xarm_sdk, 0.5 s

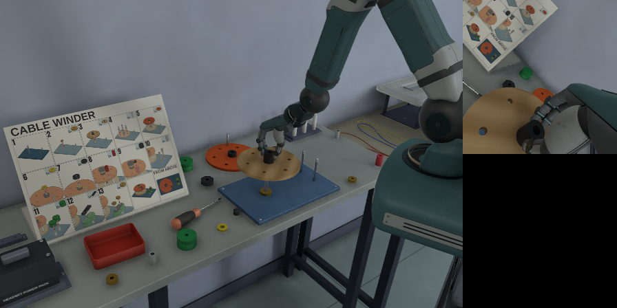R 493 -108 154, 2 -1 -100, 96 -28 2, 21, tips 16 29 124, 24 66 125, 7 64 125. Base. Camera 41 937 787, 42 -76 -49, -86 -50 3
arm.set_servo_cartesian([492.7, -108.5, 154.3, 178.9, 0.0, 74.0])
arm.set_gripper_position(187)
arm.move_thumb(16.1, 28.8, 124.1)
arm.move_index(24.5, 66.1, 125.4)
arm.move_middle(6.6, 63.7, 125.1)
base.move(0.0, 0.0, 0.0)

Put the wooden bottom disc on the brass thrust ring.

arm.set_servo_cartesian([492.7, -109.2, 114.5, 178.9, -0.1, 74.0])
arm.set_gripper_position(53)
arm.move_thumb(18.9, 50.8, 117.0)
arm.move_index(22.0, 52.1, 121.2)
arm.move_middle(6.4, 55.8, 122.3)
